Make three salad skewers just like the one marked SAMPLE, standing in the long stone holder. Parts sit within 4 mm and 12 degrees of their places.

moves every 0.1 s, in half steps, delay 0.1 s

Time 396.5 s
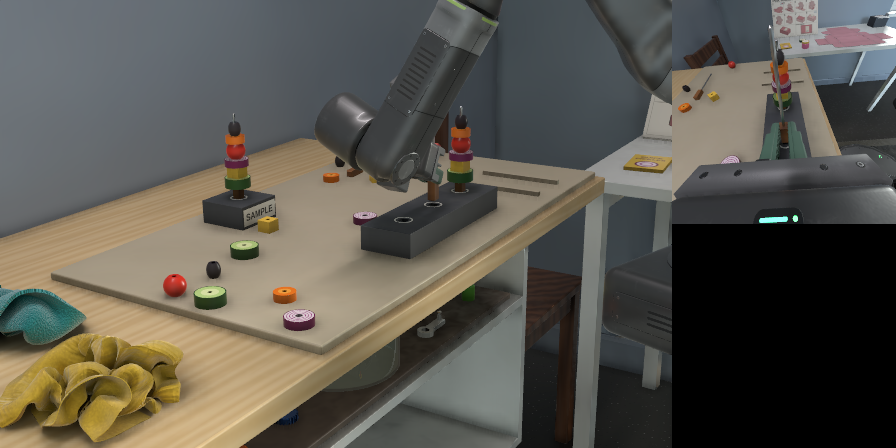C517 R532584591551547572582500442010e546480537

R500508500
R500516502
R502524502
R502528500
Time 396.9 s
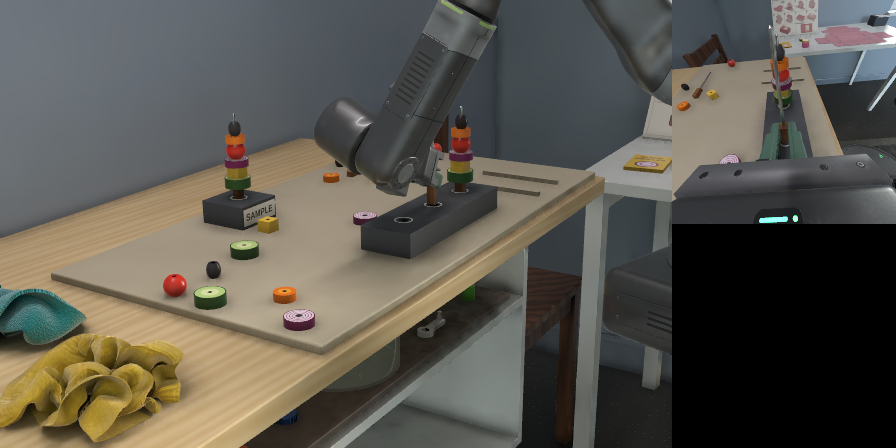C517 R532586591551547572582500442010e544481537

R502532498
R502526500500500500517
R502516500
hold
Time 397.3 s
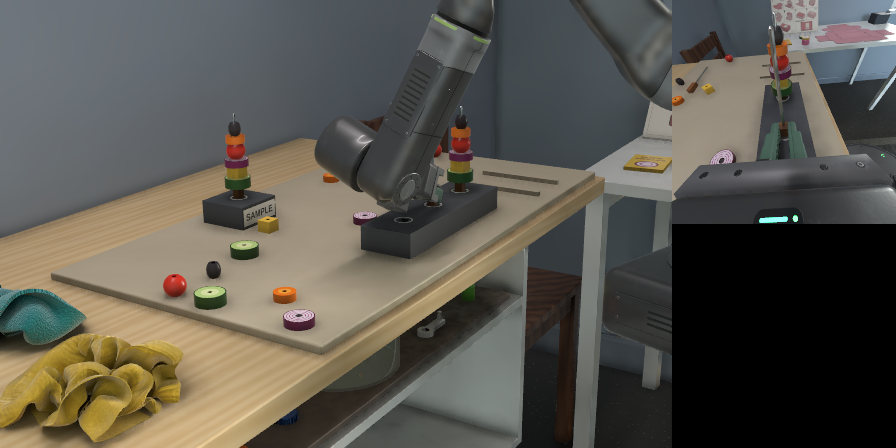C517 R532591591551547572581500442010e541485537

hold
hold
hold
hold
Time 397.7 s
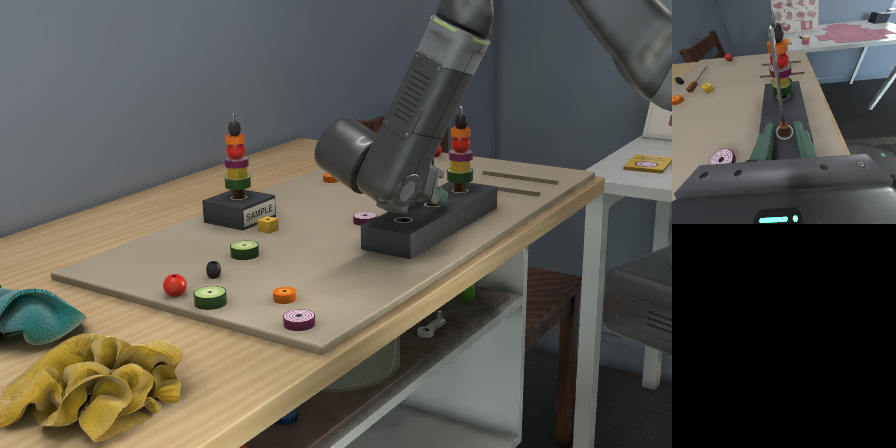C517 R532591591551547572582500442027e541485537

hold
R493490487
R479480472498500502500
R458476462494504505500
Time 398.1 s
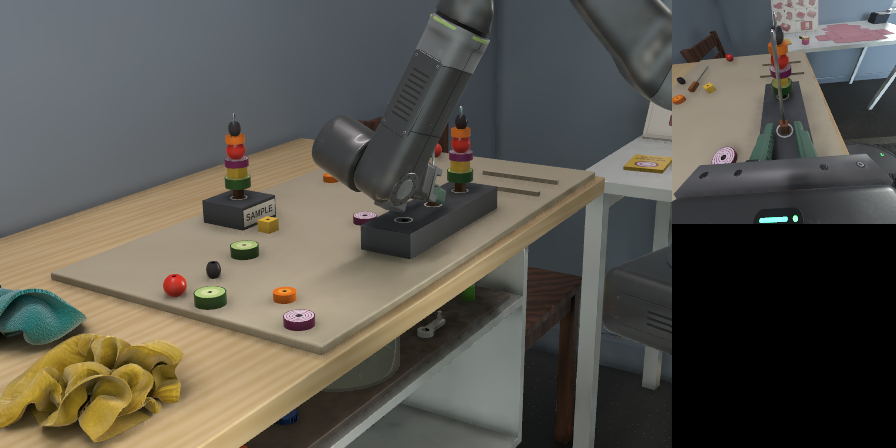C517 R531590589551547572582500442027e541484536

R436476458491510507526
R418488463487516511500
R407500468481522516500
R401506473480524518500
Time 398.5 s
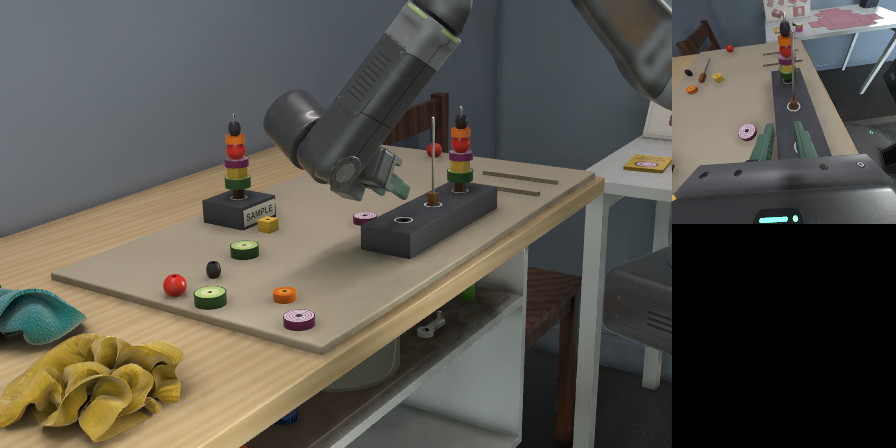C517 R515586581554557563576500435027e541484532

R401506473482522518500
R403506473482522520500
R403506473482522520500
R403506475484522522500
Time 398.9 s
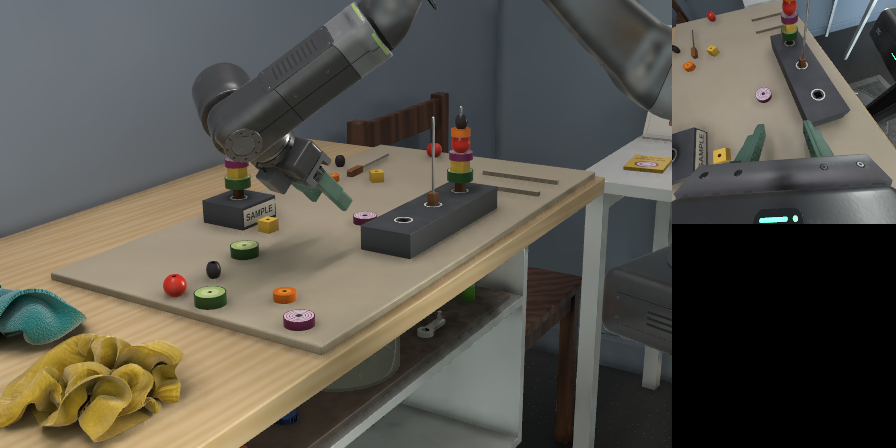C517 R493587575554572544563500422053e535492534

R405508475486522521500
R415506476488520519500
R430506480490516517500
R450510484493512515500
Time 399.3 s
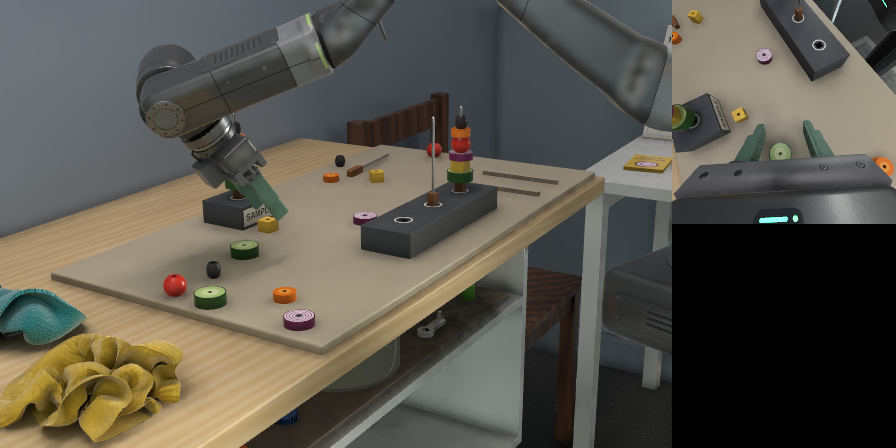C517 R470588569547584526549500413053e526506536

R467514491495508511500
R484514495
R498510498
hold
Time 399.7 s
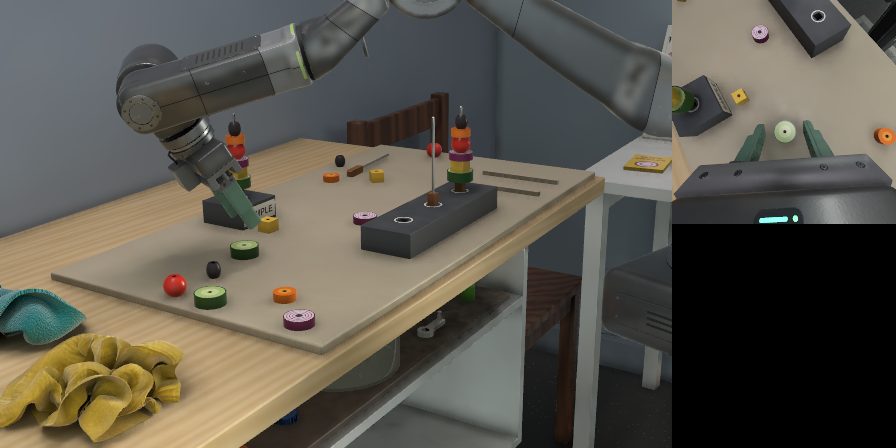C517 R465591568545587523546500411053e524510537

R504502500
hold
hold
R502512502500502500497
R502526502500502500496
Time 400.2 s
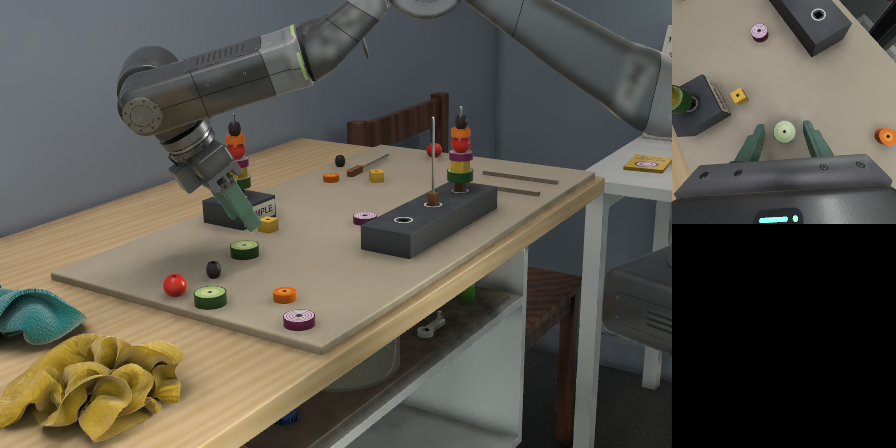C517 R466592568544587523546500411053e524511537

R502538502500500500500
R502540500500500500497
R502534500
R504524500
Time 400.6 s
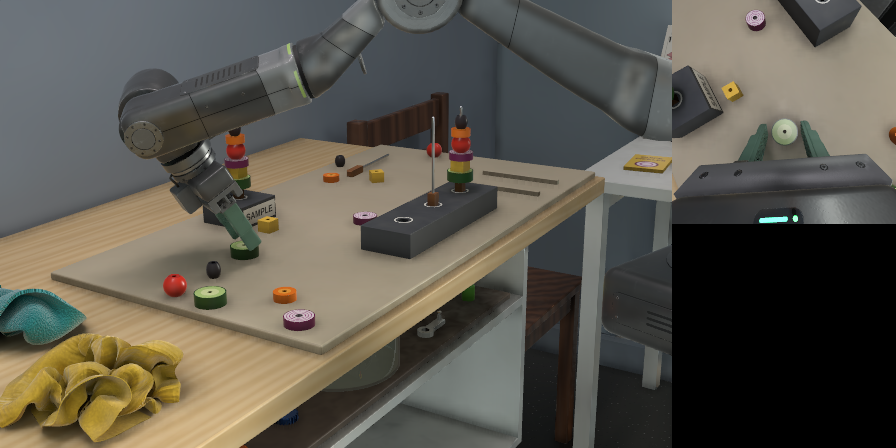C517 R465600568545586522545499411046e522515537

R504512500
hold
hold
R502500500500500502497
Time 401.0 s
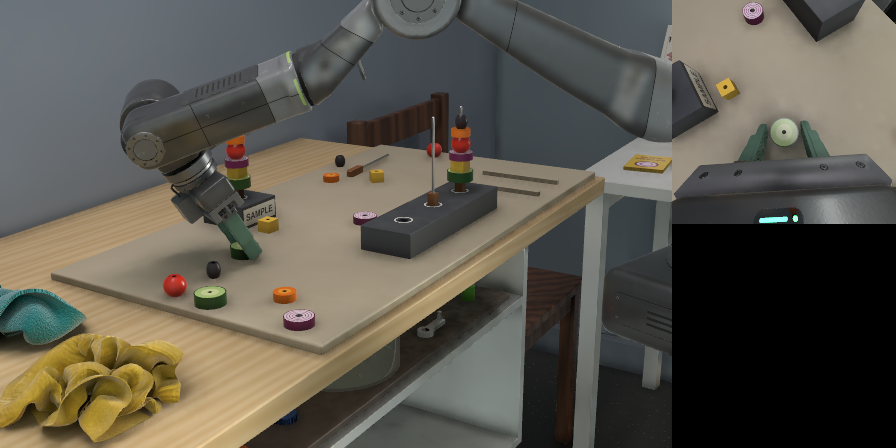C517 R466602568545586522545500411046e522516537

R502500500500500502496
hold
hold
hold
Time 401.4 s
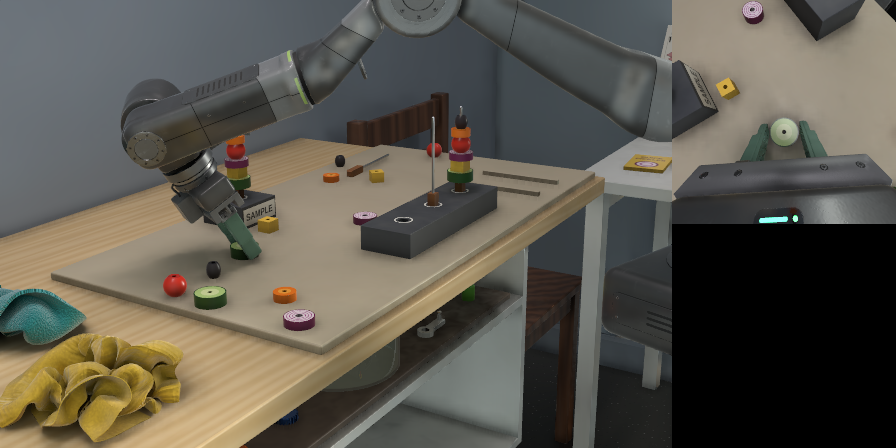C517 R466602568544587523545500411042e522515537

R502500500500500500497
hold
R502500500500500500497
hold
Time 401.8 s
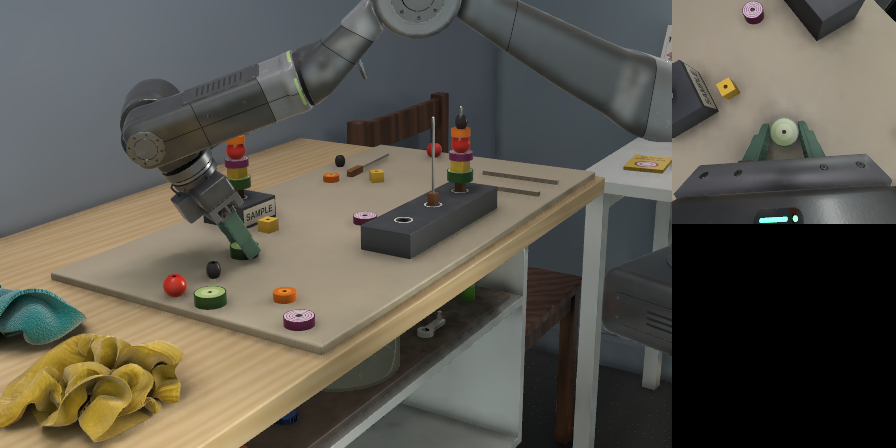C517 R465602568544587522545500411038e522515537

hold
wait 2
R506480501
R514456503
R533438511
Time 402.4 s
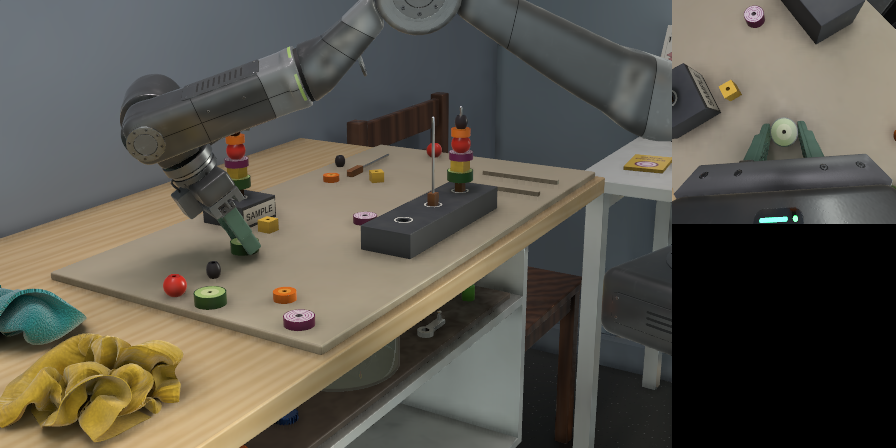C517 R466598569545587523545500411037e522514537

R556432519
R575432525
R585436528
R589440530
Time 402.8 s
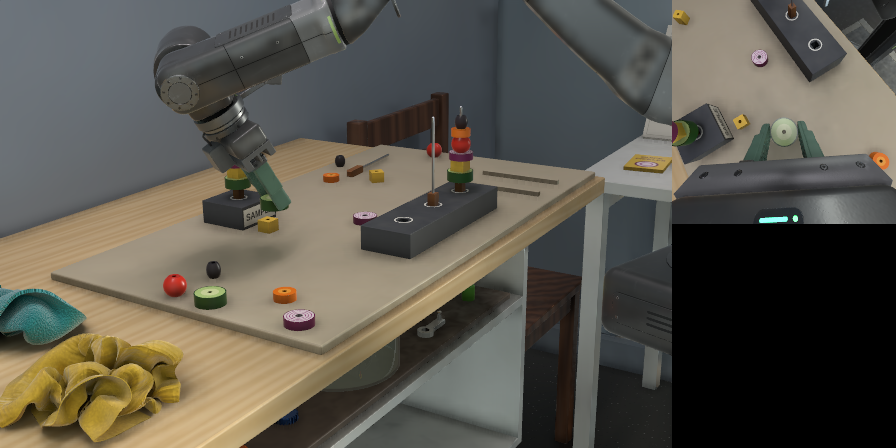C517 R479584573544587523545500411037e531497539

R589442532
R589442532
R589440532
R589440530
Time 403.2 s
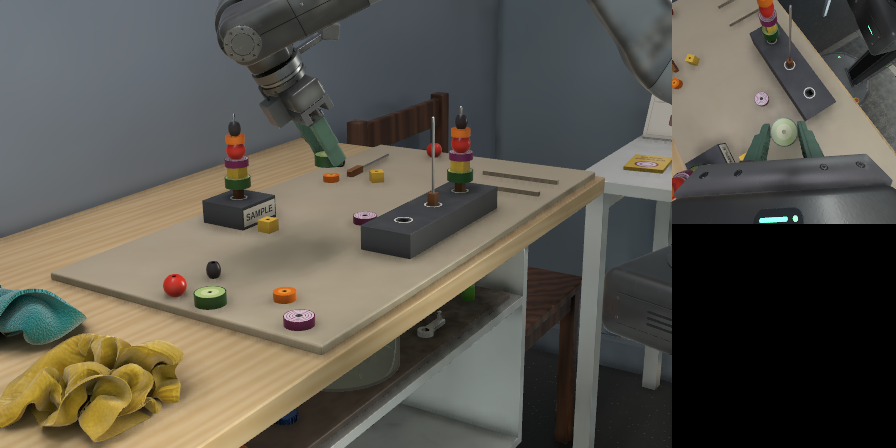C517 R498571580544587522545500411037e547479542

R589442530
R591446532
R591452532
R585464530
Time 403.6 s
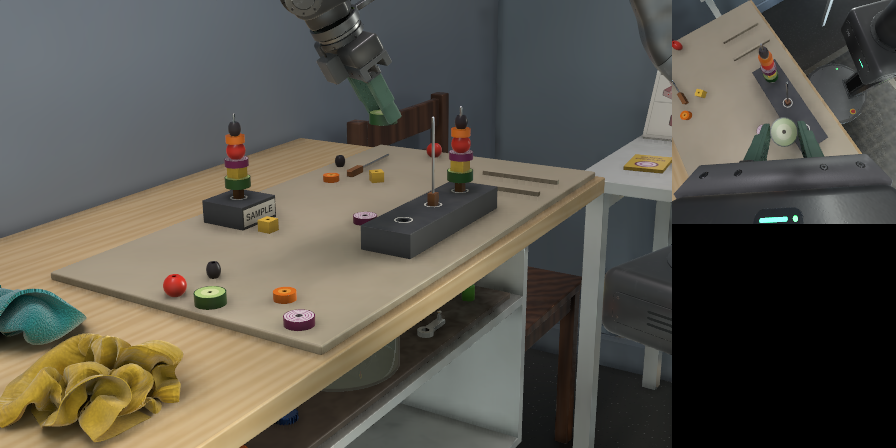C517 R518559586544587522545500411037e564466544

R577480527
R556500519
R537514513
R519518506
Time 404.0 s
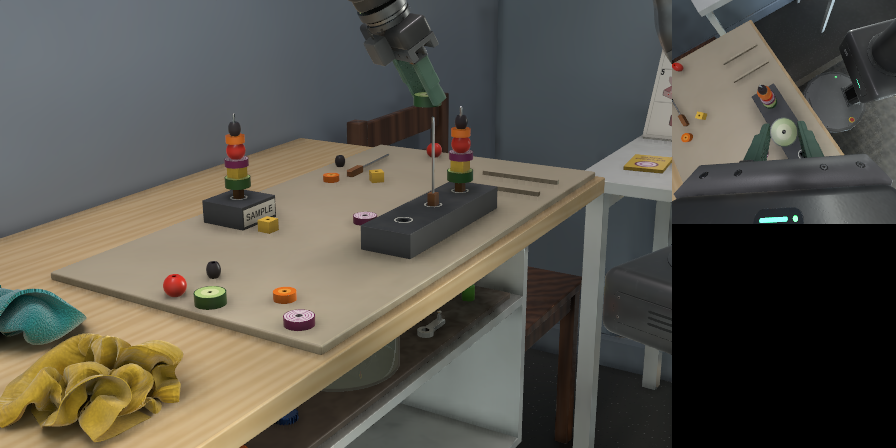C517 R532556591544587522545500411037e577459545

R506512503
R502506500
hold
R502502500
hold
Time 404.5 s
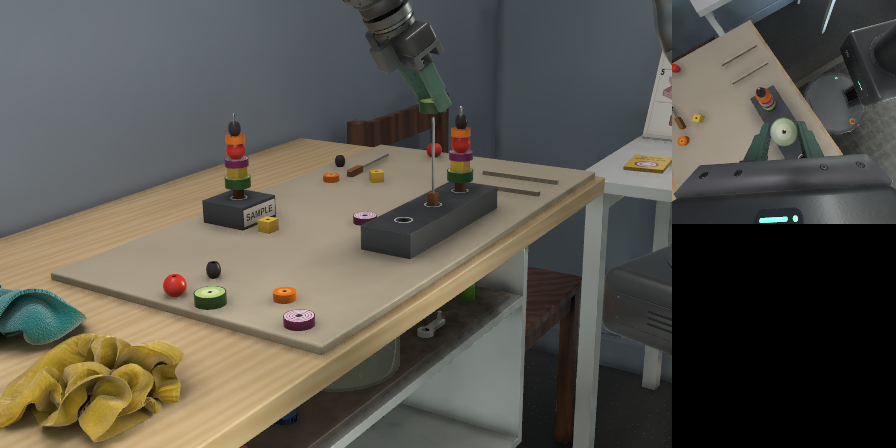C517 R533558592544587522545500411037e577459545

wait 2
R504510500
R504520502
R502534502
R502546500
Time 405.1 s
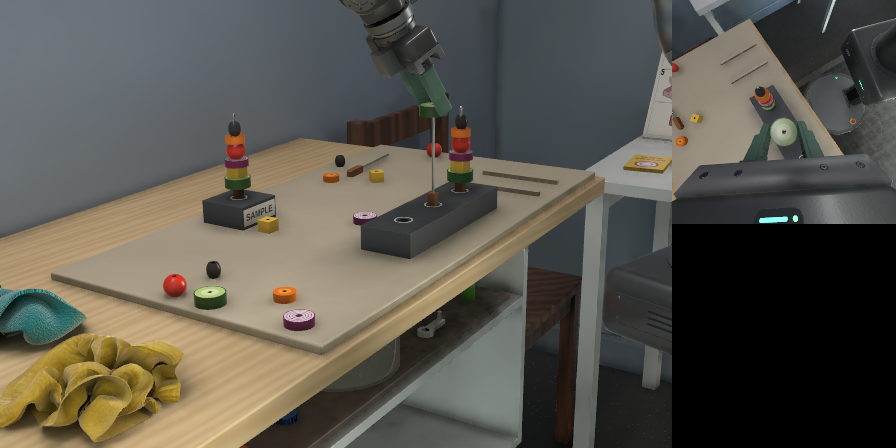C517 R534560592545587522545500411037e575460546

R502564500
R502578500
R502584500
R502582500
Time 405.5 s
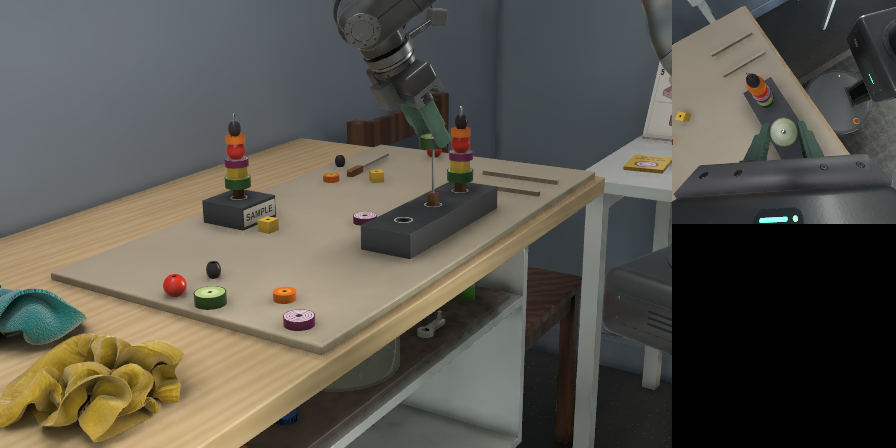C517 R533573592545587522545500411037e569464548

R502566500
R502546500500498500513
R502522500
R502506500500500502500
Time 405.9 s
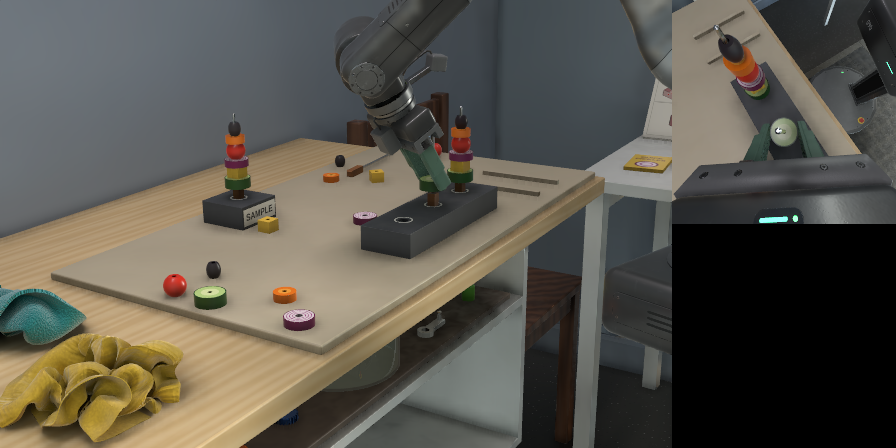C517 R533588592545586523546499411037e559470550

hold
hold
hold
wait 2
R489490493
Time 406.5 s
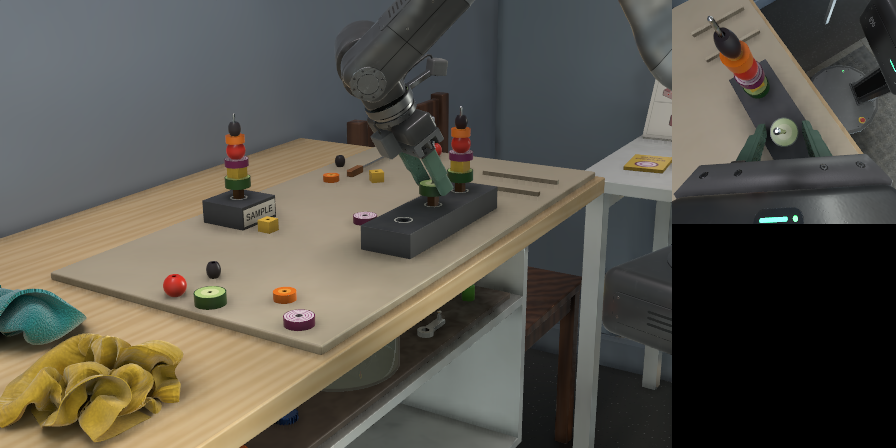C517 R533588592544587523546500411050e560470550

R473480490
R456478506500502500500
R449482531500506500485
R451492561500508500500
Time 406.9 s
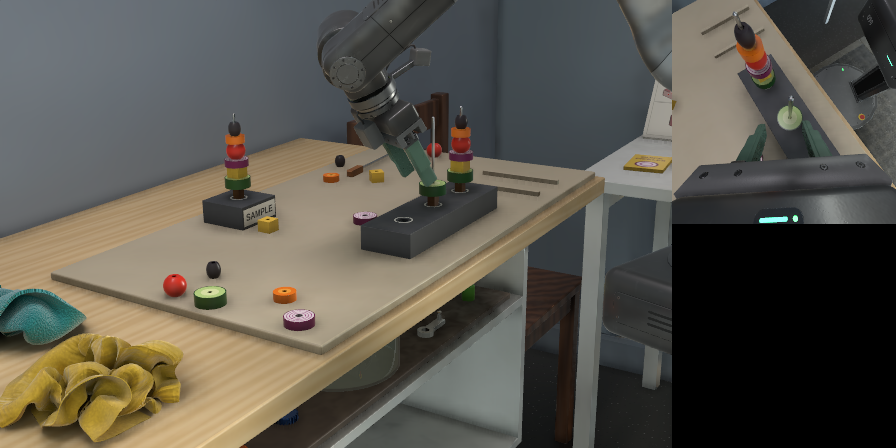C517 R526584593545587522545500411050e559470549

R463504584500510500500
R473510595500510500500
R477510597500510500500
R481510596502510500500
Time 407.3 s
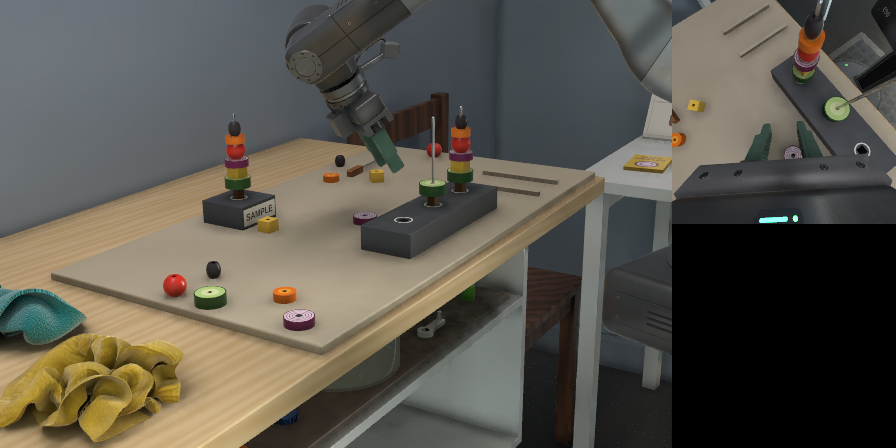C517 R518584611547587518538499407035e552478559

R487510598502510502500
R491510599502510502500
R497510599500510500500
R501510598500510500500
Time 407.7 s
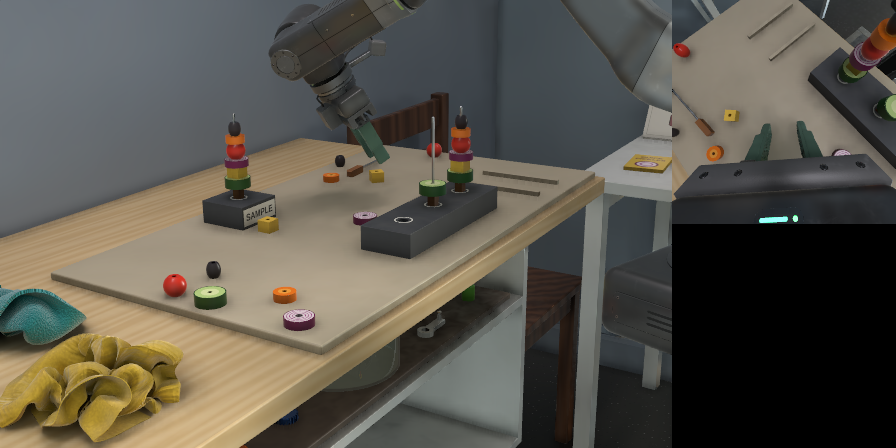C517 R515586633548587515530500405035e548488573

R505510594502510502500
R507508582502508502500
R508508570500506500500
R507512552500504500500
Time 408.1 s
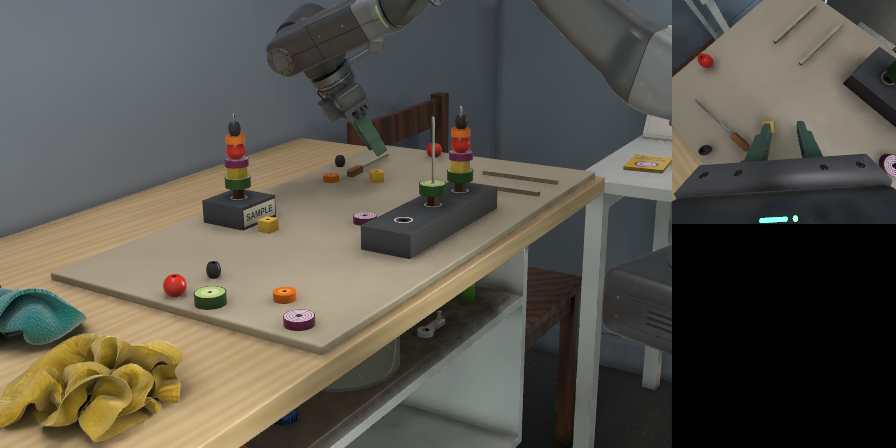C517 R516588653549587511523500403035e546499585

R505518532502504500500
R503514514
R502510504
hold
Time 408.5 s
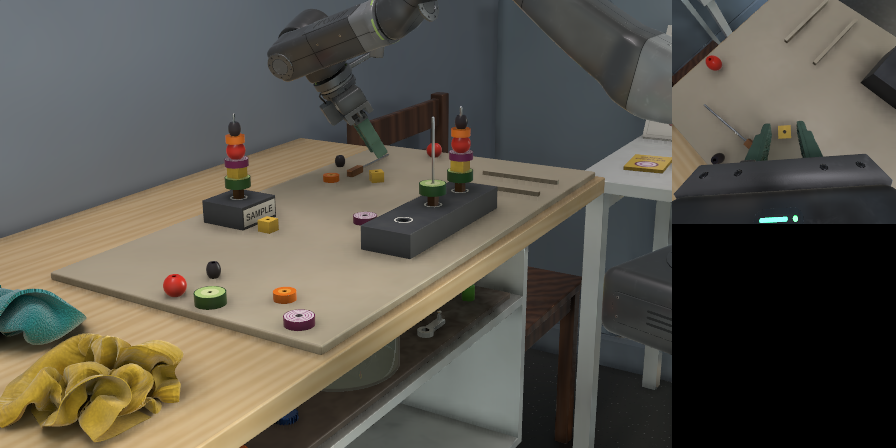C517 R516591659549586510521500402035e545506591

hold
hold
R502512498500504500497
R502524500500506500496
R502538500500504500500
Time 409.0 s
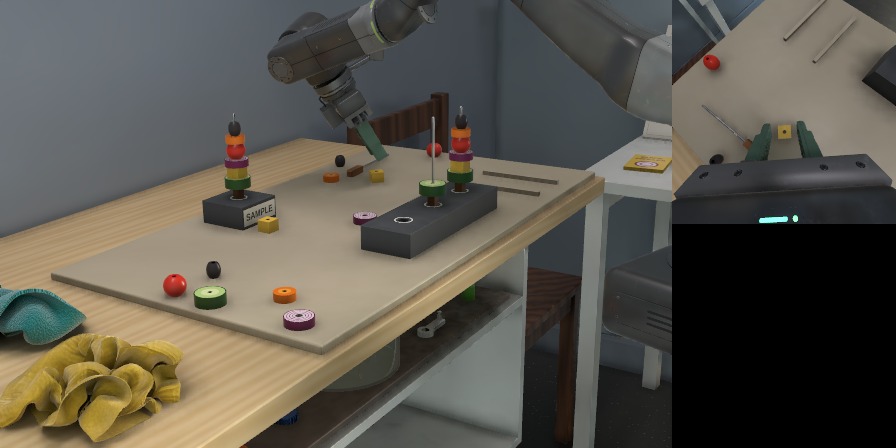C517 R516593659549586509519500402035e545506591

R502544500
R502536498
R502524498500500502497
R502514498
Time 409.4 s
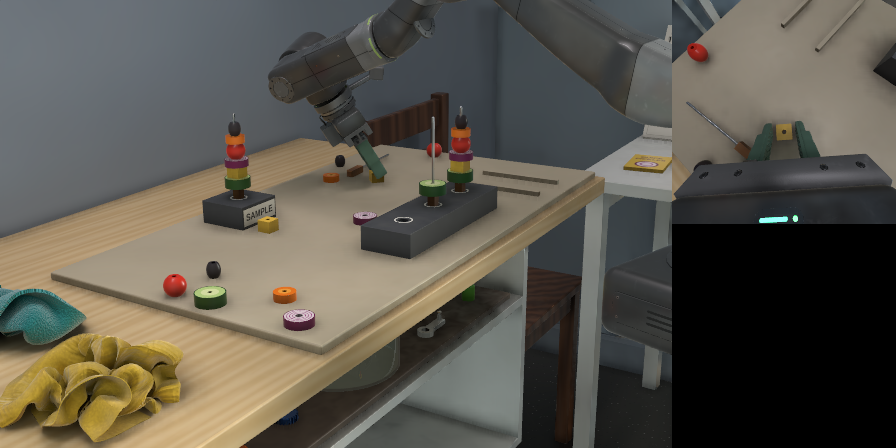C517 R516601659549587509518500402028e543511593

hold
R502500500
R502500500500500500497
hold
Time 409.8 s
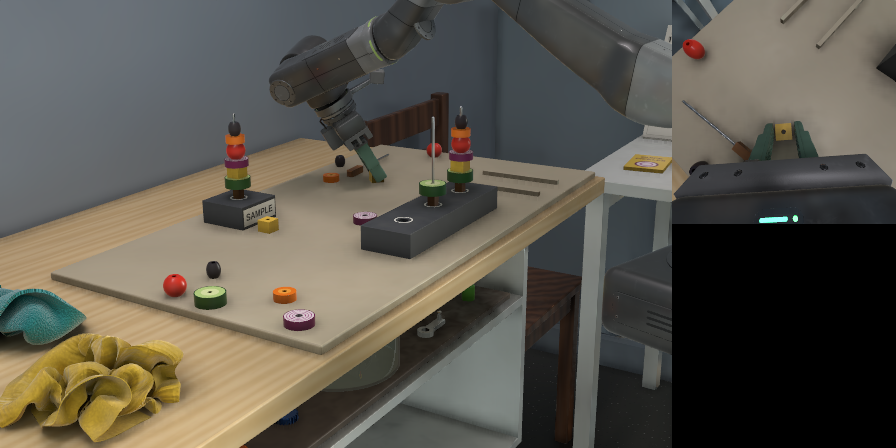C517 R516601659549587509518500402025e543511593

R502500500500500500497
hold
R502500500500500500497
hold
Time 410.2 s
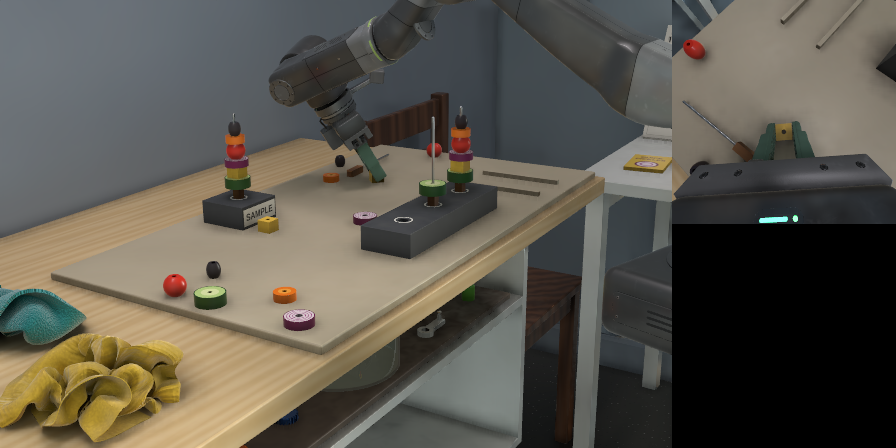C517 R516601659549587509518500402021e543512593

hold
hold
R504480496
R505458489500496500500
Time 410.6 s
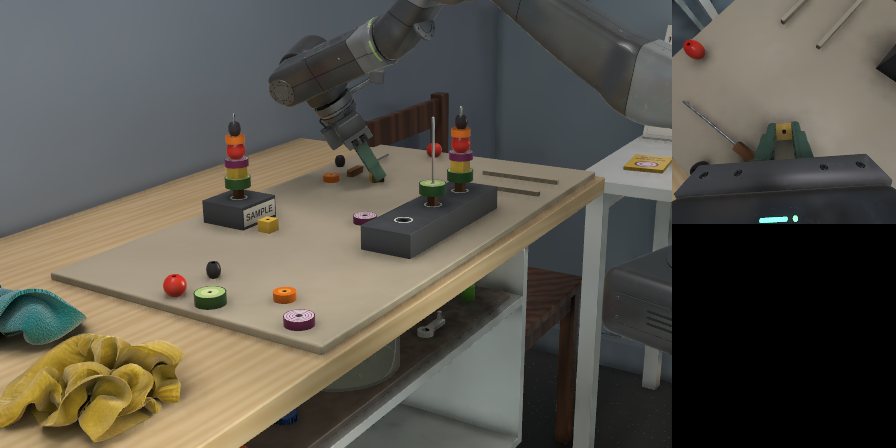C517 R516601659549587509518500402021e543512593

R511440469500488500500
R515432446500480500500
R520430430500474500500
R525438419500470500500
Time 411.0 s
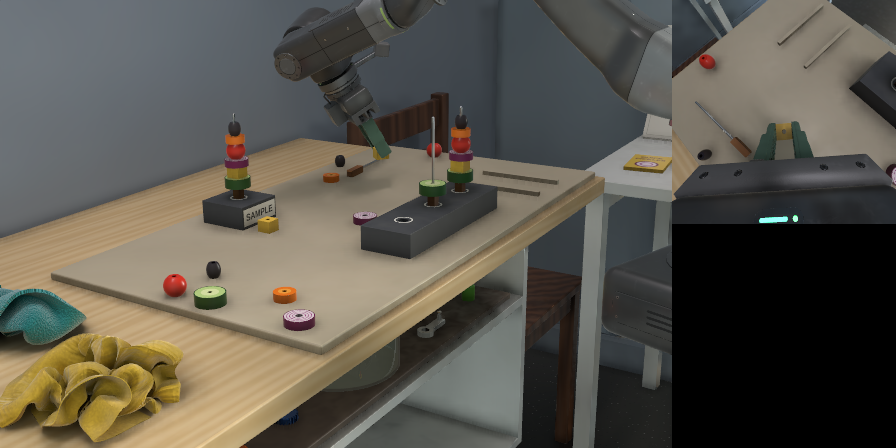C517 R519585648548587516531500405020e549493583

R524442415500468500500
R524442415500466500500
R524442415500468500500
R526442415500468500500
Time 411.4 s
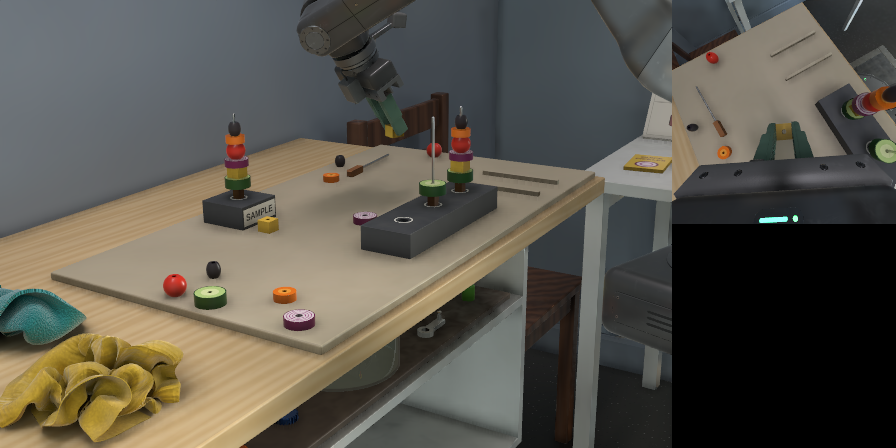C517 R524572630542587527554501416020e560474566

R524442415498468498500
R524442413498468498500
R526446413500470500500
R526452413500472500500
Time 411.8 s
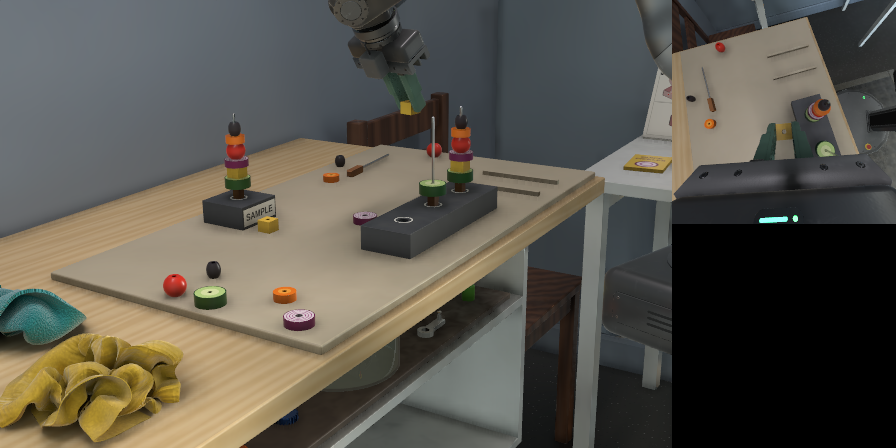C517 R528561613535586536571500430020e570464554

R525466417498478500500
R523480426498484500500
R517502444
R511518463500498500500
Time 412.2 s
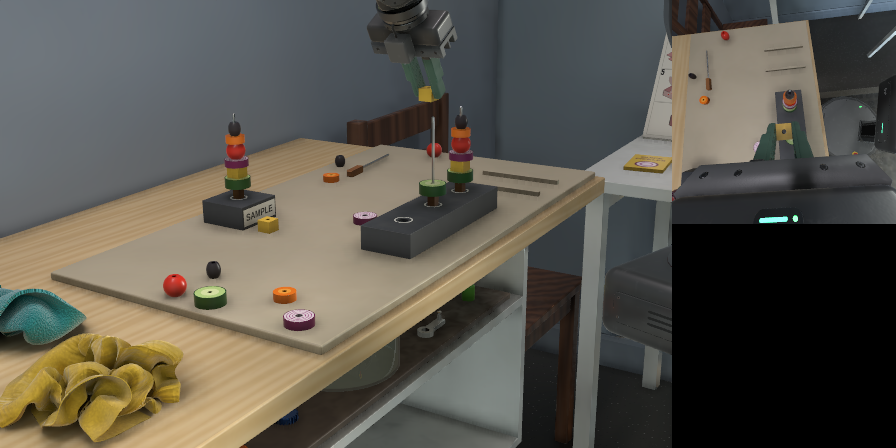C517 R533554596529587541581500442020e585456543

R505518484
R502512496
R502508500498500500500
hold
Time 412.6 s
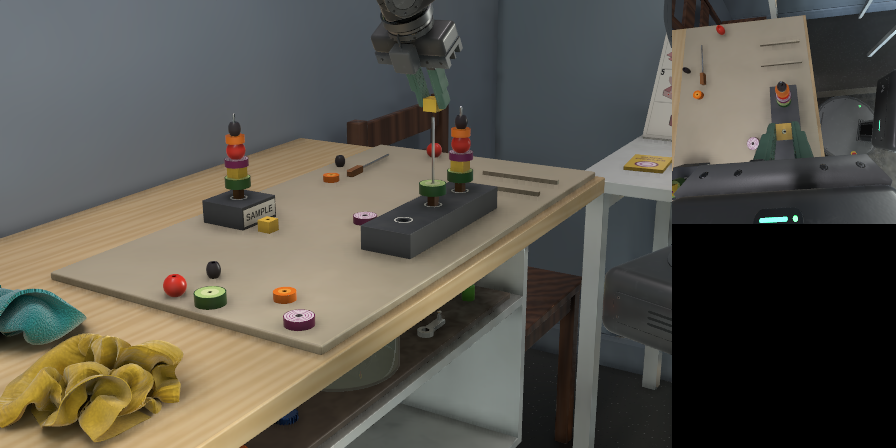C517 R533558592529587541582500442020e585455541

hold
hold
R500510502
R500518502
R502528500
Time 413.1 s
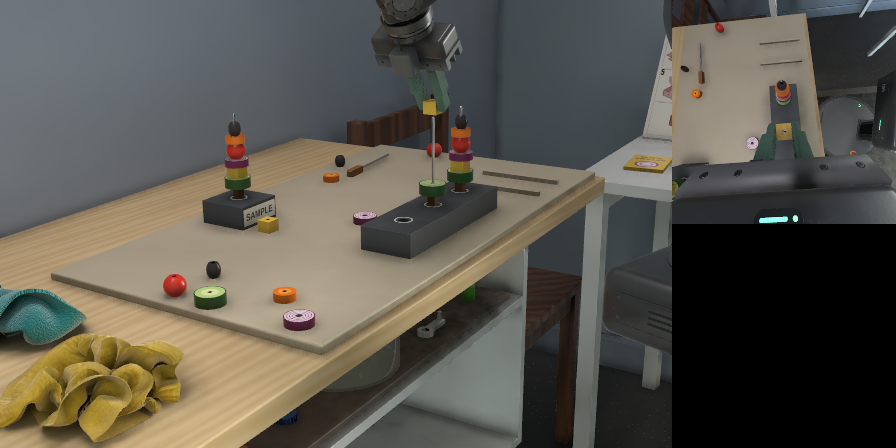C517 R533559592529587540582500442020e585456541

R504538500
R502556500
R502570500
R502576500
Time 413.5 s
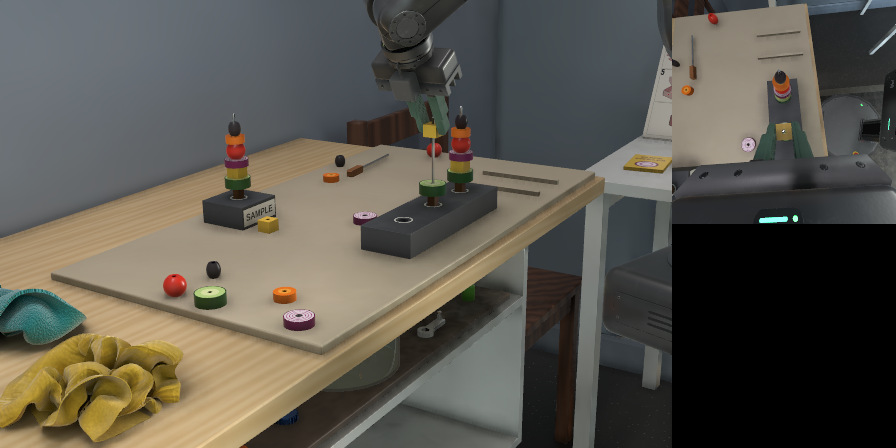C517 R533569592529587540581500442020e579458542

R502574500
R502558500
R502540500500500500512
R502520500
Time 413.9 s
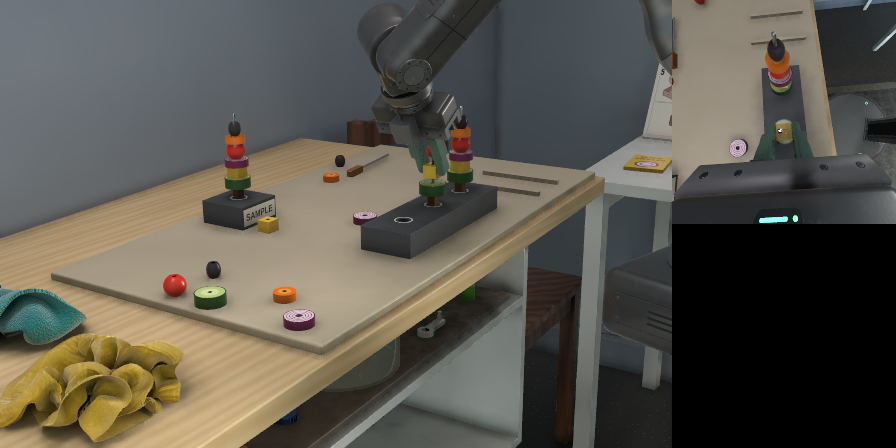C517 R533582592529587540581500442020e569463544

hold
hold
hold
hold
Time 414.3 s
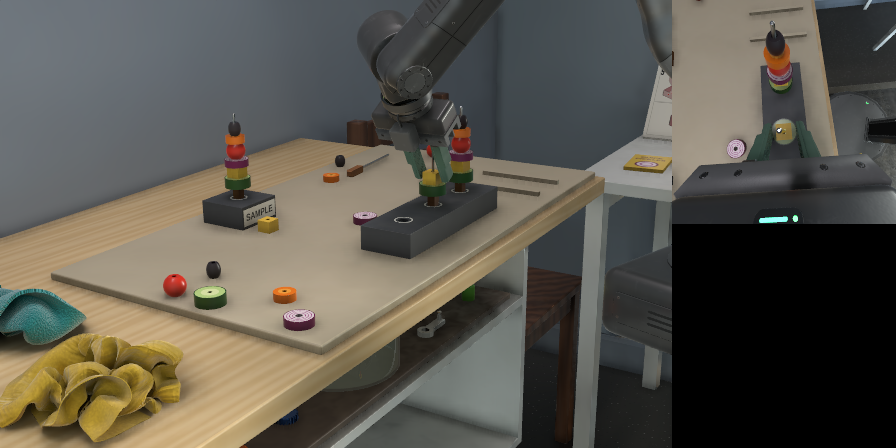C517 R533584592529587540581500442032e567464545

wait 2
R493490489
R480478478
R458470484500498500500
R440472501500496500518
R430498528
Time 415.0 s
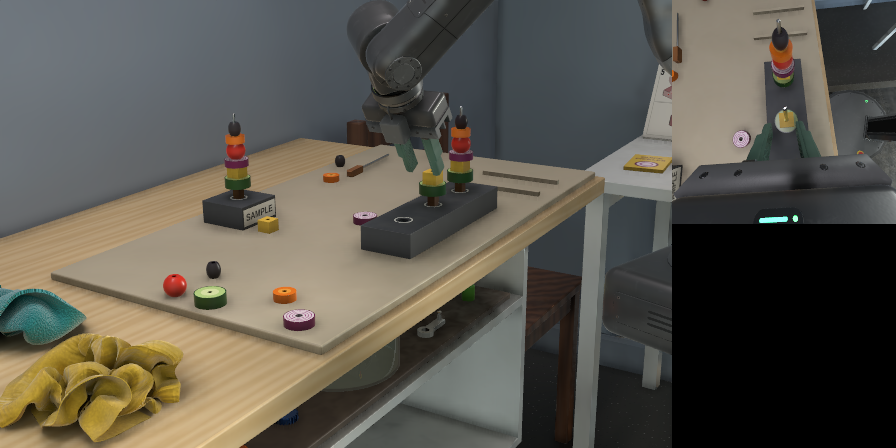C517 R526579589529587541582500443032e567464543

R430528549500496500500
R440544548
R453546538500496502500
R470544525
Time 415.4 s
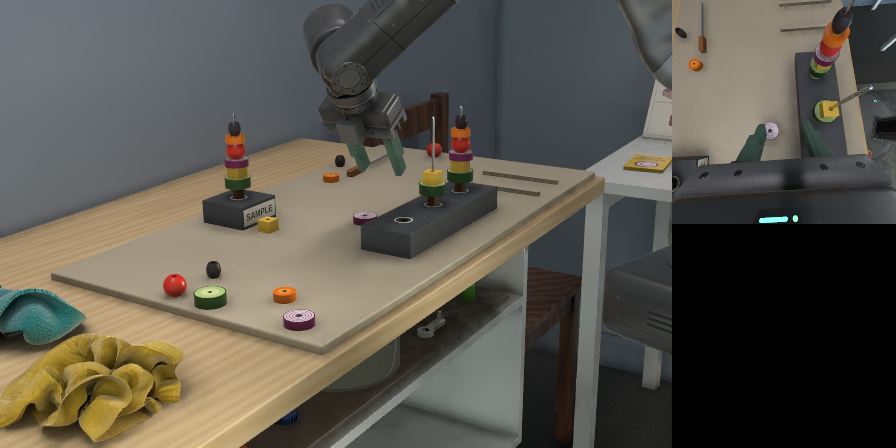C517 R512584599528587541583499445050e554473548

R485536513
R495522507
R500512502
hold
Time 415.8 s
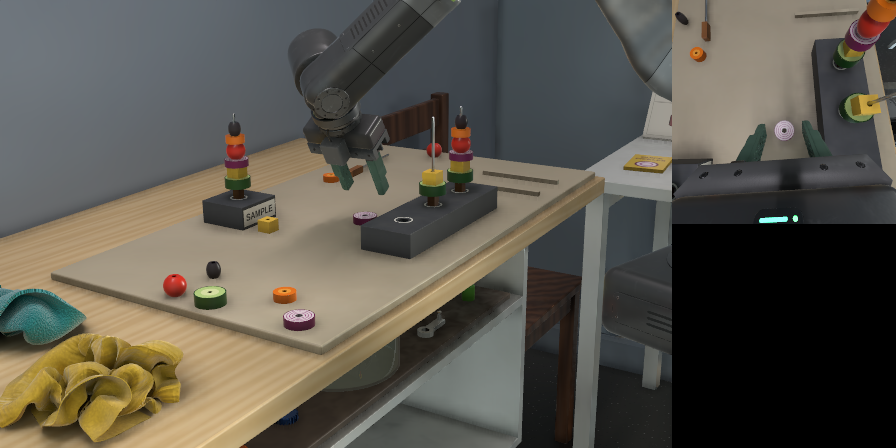C517 R508591602527587541584499445050e550477550

hold
hold
R504514502500500500497
R504526504500500500496
R504538504
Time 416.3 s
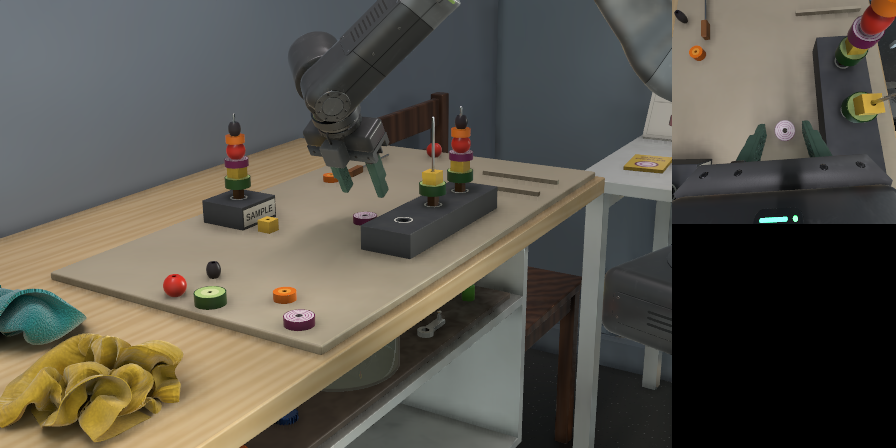C517 R508593602527587542584500446050e549479551

R504542500500500500497
R502536500
R502526500
hold
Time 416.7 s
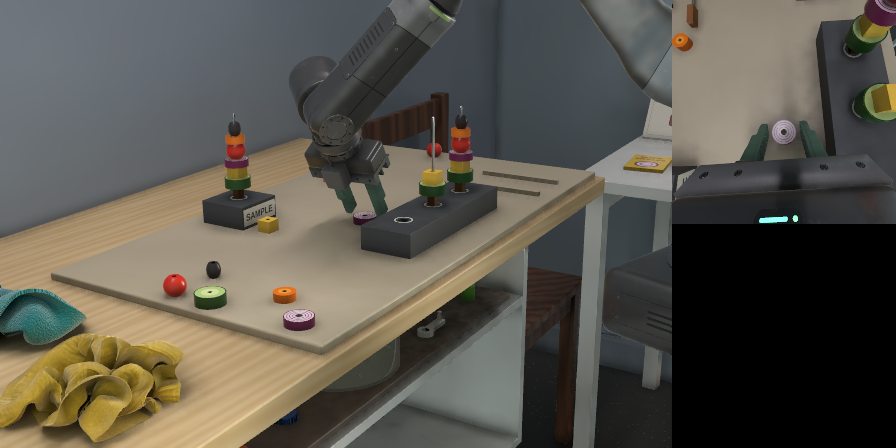C517 R508601602528587542584499445043e545483552

R502504500
hold
R502502500500500500497
R502500500500500500496
hold
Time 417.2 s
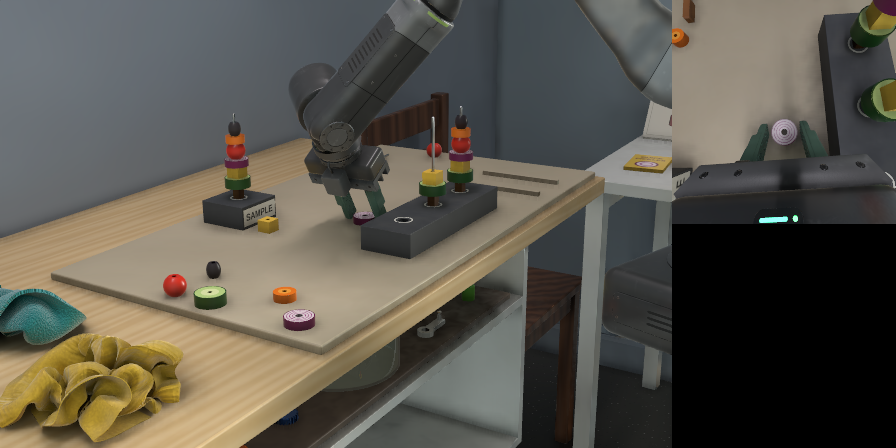C517 R508602602528587542584499446043e545483552

hold
R504502500500500502497
hold
R502500500500500500497
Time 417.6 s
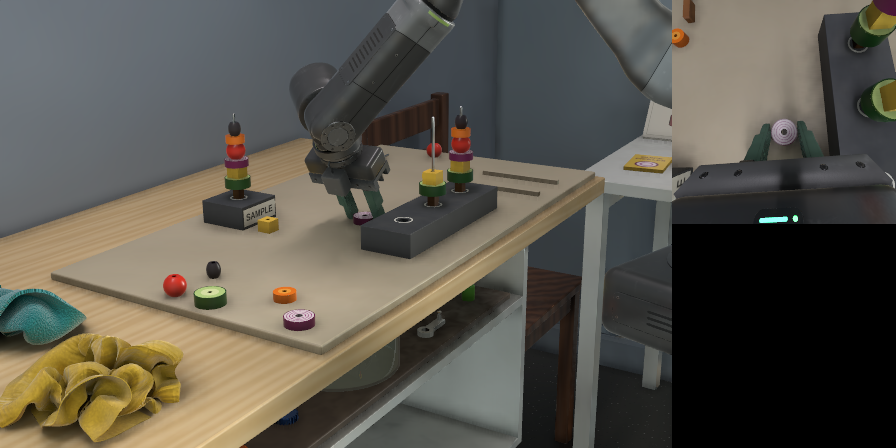C517 R508602602527587542584500446037e545483552

hold
hold
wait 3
R504482500
R506462497
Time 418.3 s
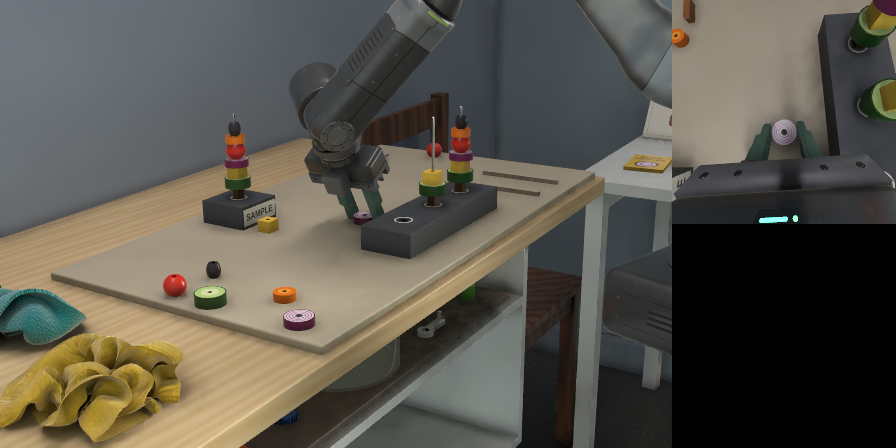C517 R508600602527587541584499446035e546482552

R514438495
R521420492
R531412489
R539410488
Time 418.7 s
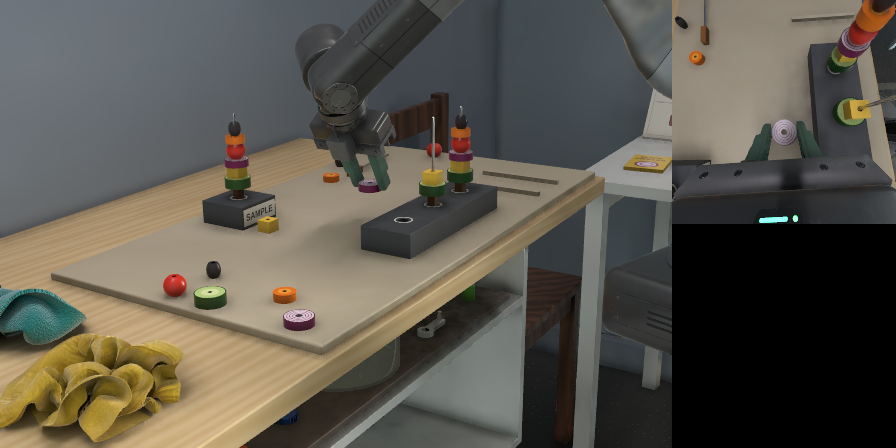C517 R511586601527587542584500446035e553475549

R541410486
R543410486
R547414484
R549420483
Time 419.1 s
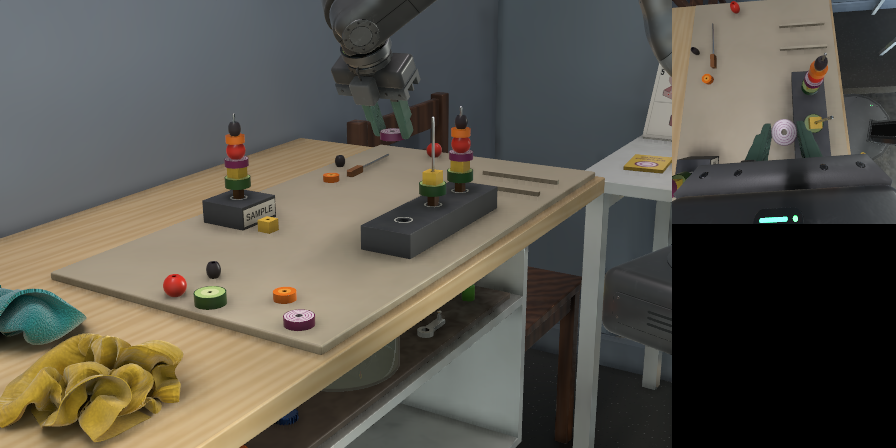C517 R520566598527587542584500446035e569463545

R553440481
R553466481
R543496486
R527516491
